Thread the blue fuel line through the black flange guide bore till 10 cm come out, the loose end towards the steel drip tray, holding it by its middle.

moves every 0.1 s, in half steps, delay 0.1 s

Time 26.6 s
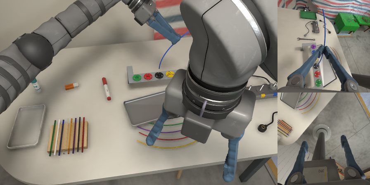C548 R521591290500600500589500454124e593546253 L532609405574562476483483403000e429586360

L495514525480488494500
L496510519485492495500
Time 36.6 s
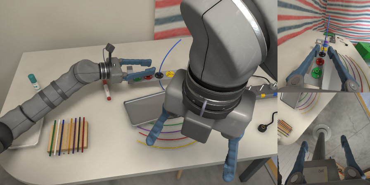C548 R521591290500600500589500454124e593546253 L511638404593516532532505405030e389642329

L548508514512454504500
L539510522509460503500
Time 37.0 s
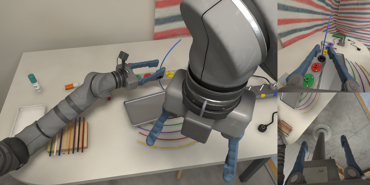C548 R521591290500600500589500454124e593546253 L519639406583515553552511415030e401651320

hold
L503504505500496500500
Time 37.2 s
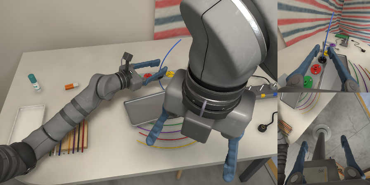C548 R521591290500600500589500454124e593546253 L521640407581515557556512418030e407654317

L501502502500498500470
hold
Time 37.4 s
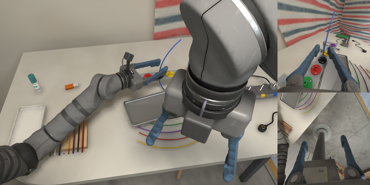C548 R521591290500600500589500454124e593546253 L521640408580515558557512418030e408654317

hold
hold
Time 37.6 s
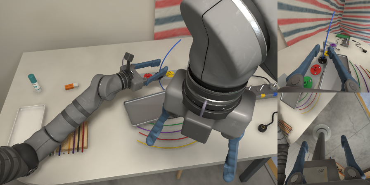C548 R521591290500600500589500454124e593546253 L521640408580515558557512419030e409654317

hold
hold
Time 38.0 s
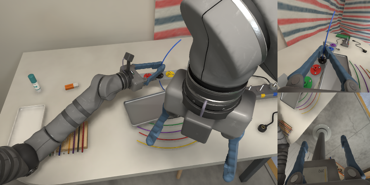C548 R521591290500600500589500454124e593546253 L521640408580515558557512419001e409654317

L499488498500504500500
L501478497500510500500
L501470494499522503500
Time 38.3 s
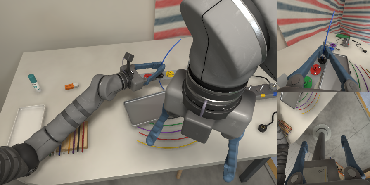C548 R521591290500600500589500454124e593546253 L521640408580515558557512418001e409654317

L501472494498534504500
L499478496498540504500
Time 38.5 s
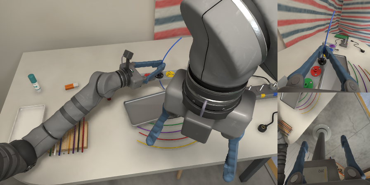C548 R521591290500600500589500454124e593546253 L521638407583515554553512416001e406652320

L498484497496544505500
L496490498496544505500
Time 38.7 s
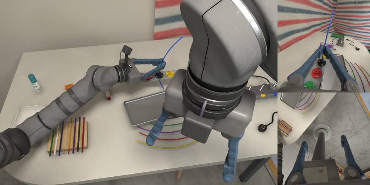C548 R521591290500600500589500454124e593546253 L522636407588517545544512411001e400645328

L496490501496546505500
L496494498498546504500
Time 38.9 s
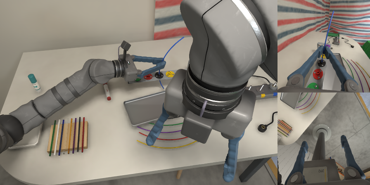C548 R521591290500600500589500454124e593546253 L522635406592518534533512406001e396638335

L499494496498546504500
L501496494499546503500
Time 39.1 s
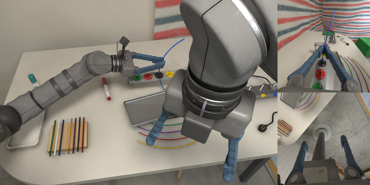C548 R521591290500600500589500454124e593546253 L521635406595520522520511403001e395633339

L501498494498548504500
L501500494498548504500
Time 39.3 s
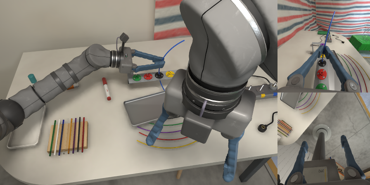C548 R521591290500600500589500454124e593546253 L521635406597521510508511401001e398630342

L501502494498546504500
L499506496498546504500
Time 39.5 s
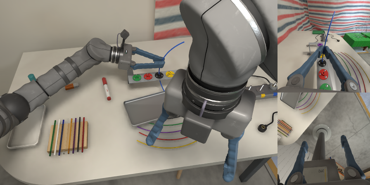C548 R521591290500600500589500454124e593546253 L522635406597522497495510401001e402627345

L499508496497542502500
L496516501490532492500
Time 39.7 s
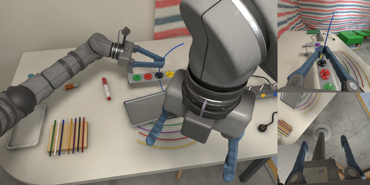C548 R521591290500600500589500454124e593546253 L522635405596523485482509402001e408622349

L491524504483518482500
L491530504483508478500
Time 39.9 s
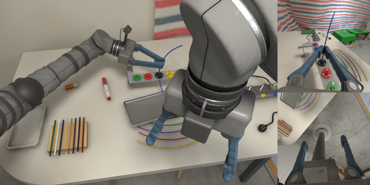C548 R521591290500600500589500454124e593546253 L522636405594522474472508404001e415617352

L495528503486502483500
L497520502492500488500
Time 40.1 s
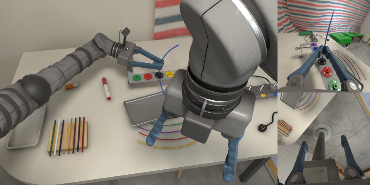C548 R521591290500600500589500454124e593546253 L521638405594514470469504405001e421616352

L498512501
hold
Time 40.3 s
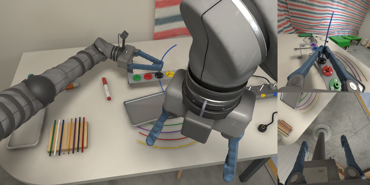C548 R521591290500600500589500454124e593546253 L521640406595509469469503405001e424616352

hold
hold
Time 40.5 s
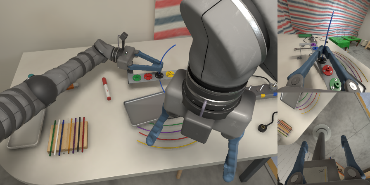C548 R521591290500600500589500454124e593546253 L520640406595508469469503405001e425616352

L500506500499498503529
hold
hold
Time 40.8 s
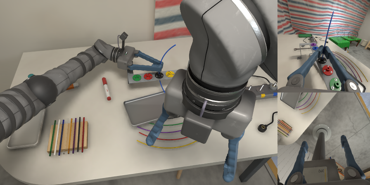C548 R521591290500600500589500454124e593546253 L520640405595508469469503405001e425616352

L498504501501500502500
hold
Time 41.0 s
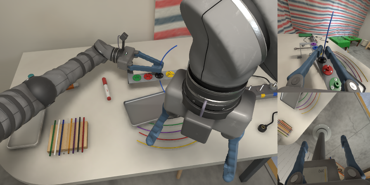C548 R521591290500600500589500454124e593546253 L520641405595508470470502405020e424616351

hold
L494500502
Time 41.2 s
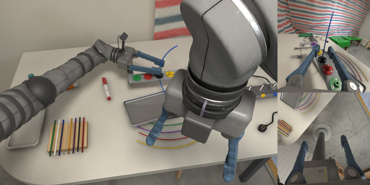C548 R521591290500600500589500454124e593546253 L520641406595509470469503405030e424616351

L483498507
L464496511
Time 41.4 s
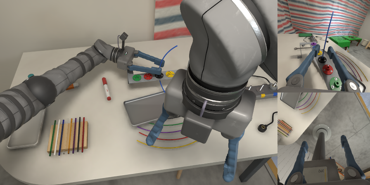C548 R521591290500600500589500454124e593546253 L520641406595509470469503405030e424616352

L449490517
L431482522
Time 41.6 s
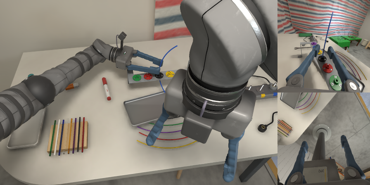C548 R521591290500600500589500454124e593546253 L518640406595509470469503405030e423616352

L415470527
L413462528
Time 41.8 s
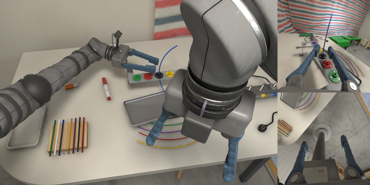C548 R521591290500600500589500454124e593546253 L513639408595509470469503405030e420615352

L424460523
L448470515
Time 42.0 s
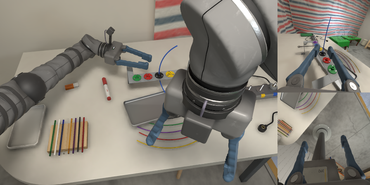C548 R521591290500600500589500454124e593546253 L506637410595509470470503405030e415614353

L469482508
L488492503
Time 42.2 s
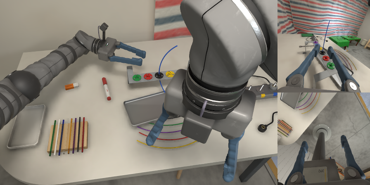C548 R521591290500600500589500454124e593546253 L501634412595509470470503405030e412613354

hold
hold
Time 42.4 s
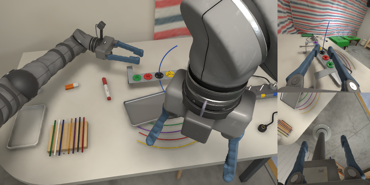C548 R521591290500600500589500454124e593546253 L499633412595509470469503405030e411612354

hold
hold
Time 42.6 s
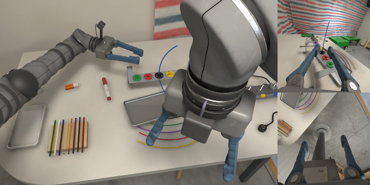C548 R521591290500600500589500454124e593546253 L499633412595509470469503405030e411612354

hold
hold
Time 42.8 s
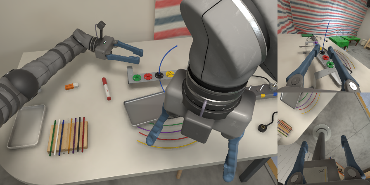C548 R521591290500600500589500454124e593546253 L499633412595509470469503405030e411612354

hold
hold
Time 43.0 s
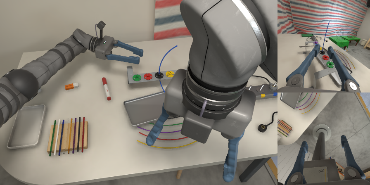C548 R521591290500600500589500454124e593546253 L499633412595509470469503405030e411612354

hold
hold
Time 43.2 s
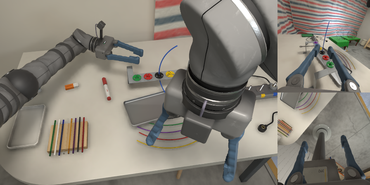C548 R521591290500600500589500454124e593546253 L499633412595509470469503405030e411612354

done
